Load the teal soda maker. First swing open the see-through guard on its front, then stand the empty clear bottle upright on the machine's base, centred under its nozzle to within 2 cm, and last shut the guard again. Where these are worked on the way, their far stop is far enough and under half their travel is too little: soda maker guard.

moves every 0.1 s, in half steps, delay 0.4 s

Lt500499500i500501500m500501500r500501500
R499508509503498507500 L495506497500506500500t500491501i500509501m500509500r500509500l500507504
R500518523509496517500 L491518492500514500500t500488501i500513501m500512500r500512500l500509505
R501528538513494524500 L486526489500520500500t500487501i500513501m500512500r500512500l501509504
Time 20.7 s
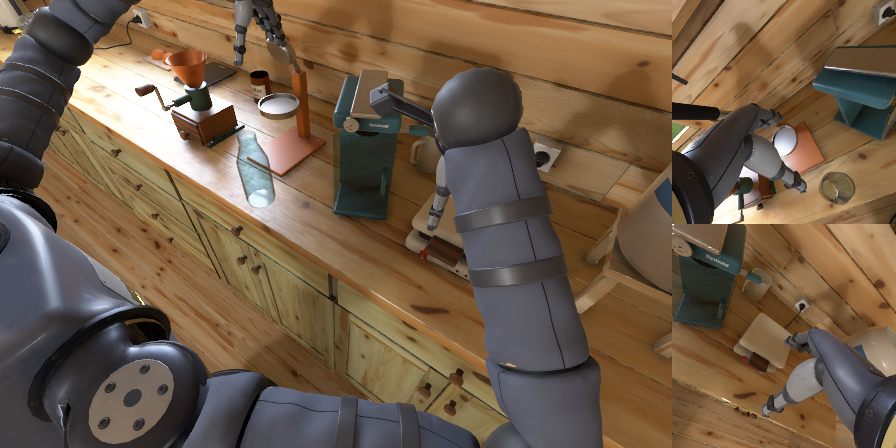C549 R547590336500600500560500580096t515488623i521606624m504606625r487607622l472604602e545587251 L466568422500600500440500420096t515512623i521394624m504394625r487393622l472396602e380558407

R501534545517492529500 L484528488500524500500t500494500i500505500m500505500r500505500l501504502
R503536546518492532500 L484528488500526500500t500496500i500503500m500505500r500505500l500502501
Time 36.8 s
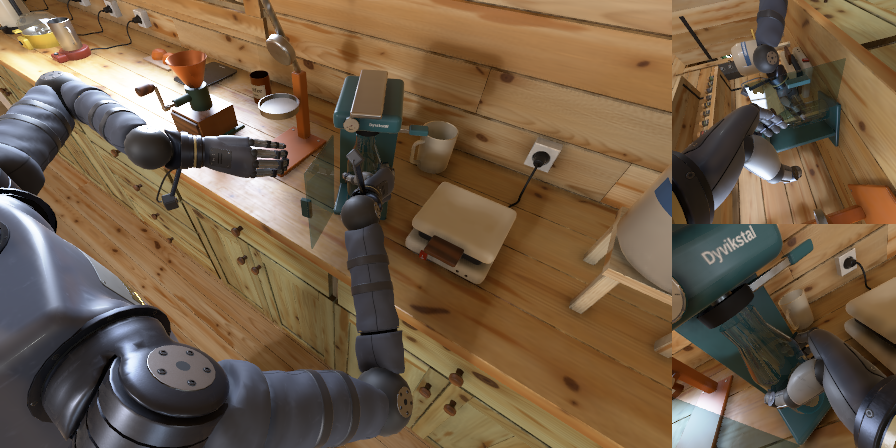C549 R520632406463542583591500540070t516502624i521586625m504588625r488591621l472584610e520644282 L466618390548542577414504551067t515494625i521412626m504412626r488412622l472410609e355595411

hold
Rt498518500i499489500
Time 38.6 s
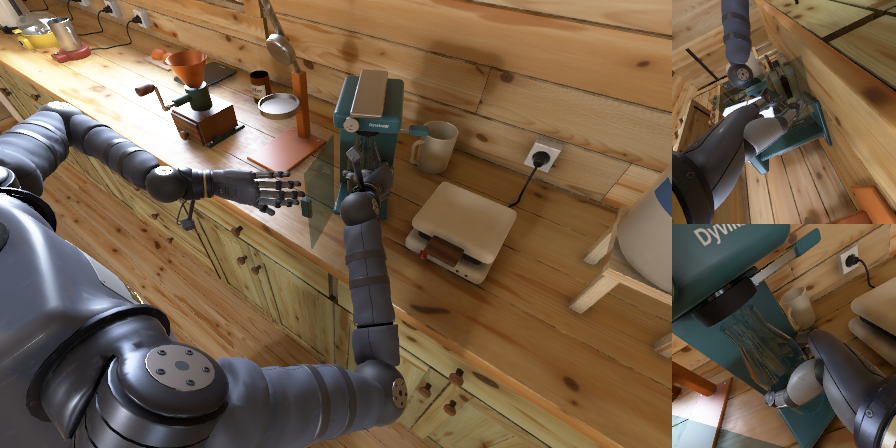C549 R520634408464542583592500540070t516502624i520586626m504588625r488590621l472584610e520644283 L465631394554530579417500556038t572411583i526363603m504353608r484366608l464387596e351602409

Rt500499500i500501500m500501500r500501500l500501500
Rt500498500i500503500m500503500r500503500l500503500
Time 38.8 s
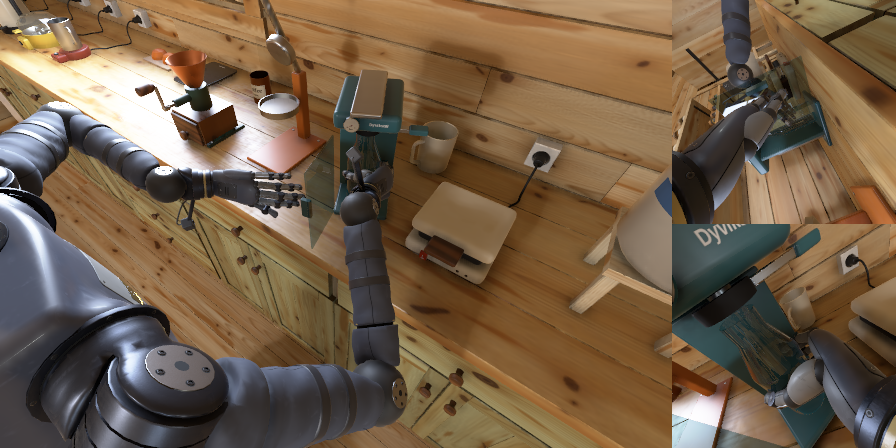C549 R520634407464542583592500540070t516502624i521586626m505588625r488590621l472584610e520644283 L465631394554530579417500556029t558397574i526358599m505347602r483356598l461378587e351602409

Rt499497500i500504500m500504500r500505500l500502500
Rt499495500i500508500m500508500r500507500l500508498
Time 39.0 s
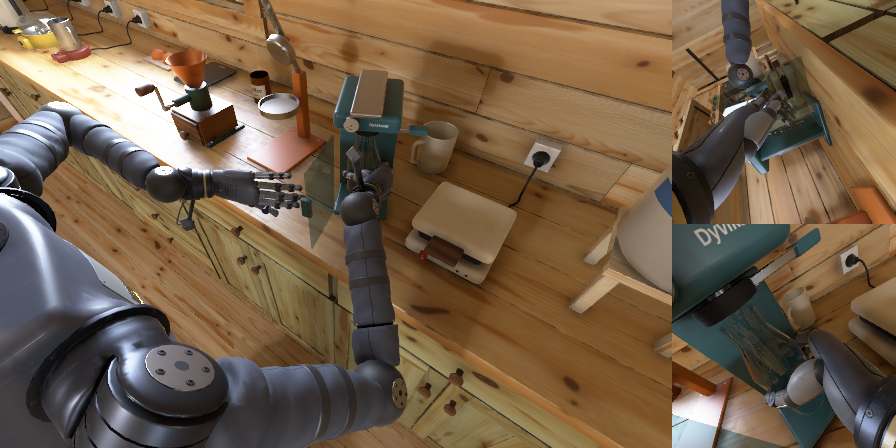C549 R520634407464542583592500540070t516502624i521587626m505588625r488590621l472584610e520644283 L465631394554530579417500556030t556397575i527357597m505346602r483355597l461379588e351602409

Rt499490499i500510500m500512500r500509500l500515494
Rt500493500i500508500r500508500l500513495
Rt500497500i500506500l500508496
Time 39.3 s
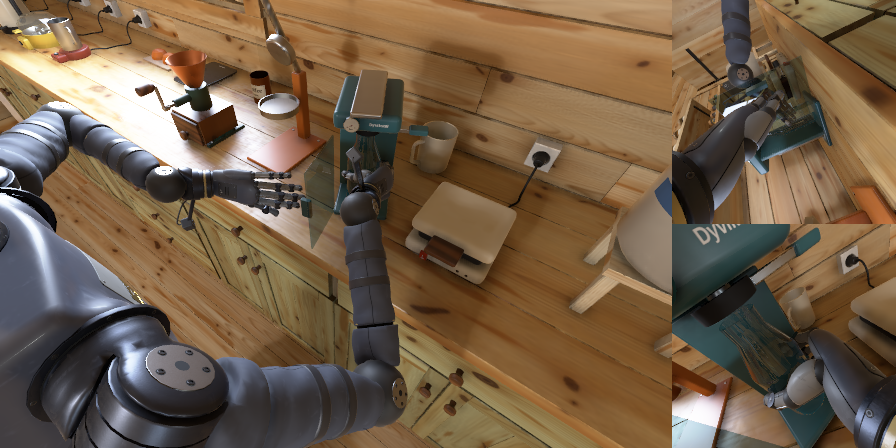C549 R520634407464542583592500540075t516499624i521589626m505590626r488592622l472587610e520645283 L465631394554530579417500556029t556396574i527357597m505346602r483355597l460380588e351602409

Ri500504499
R503496490
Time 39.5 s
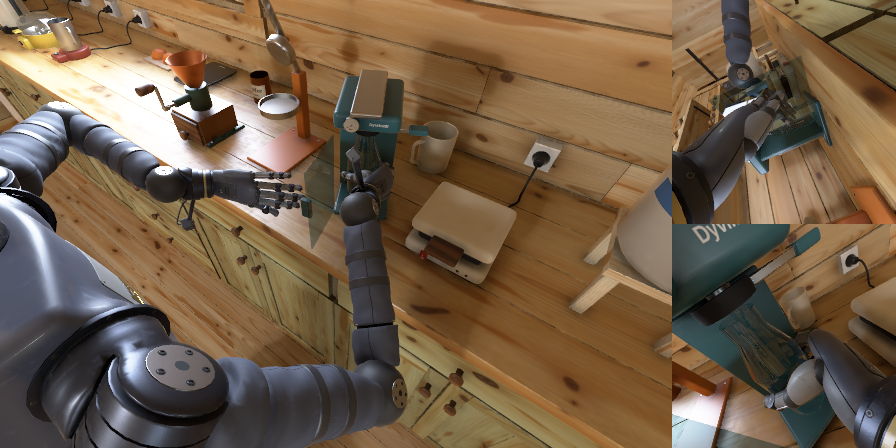C549 R520634407464542583592500540081t516497624i521592626m504593626r488596622l472589609e520645283 L465631394554530579417500556029t556396574i527357597m505346602r483355597l460380588e351602409

R515490467500498500500i500503499
R525484447500496500500i500501500
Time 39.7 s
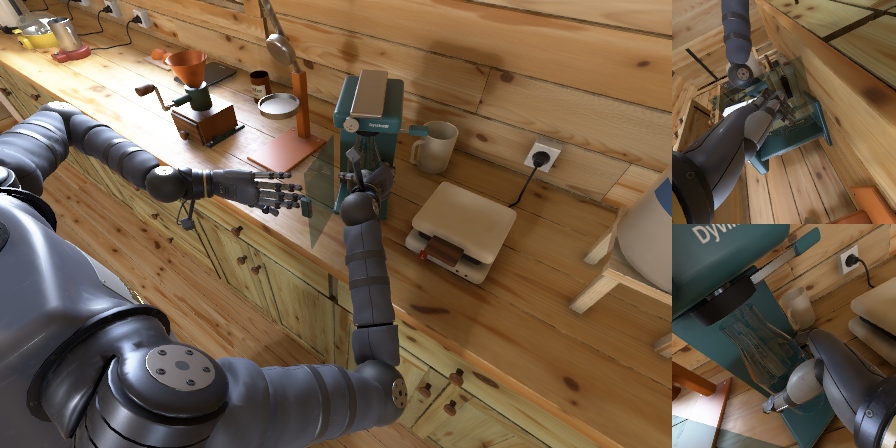C549 R520634408464542583592500540096t515490624i521600626m504602626r488603622l472601604e520645283 L465631394554530579417500556029t556396574i527357597m505346602r483355597l460380588e351602409

R530478434
R539472432500494500500e541466429 L507498492503500499500
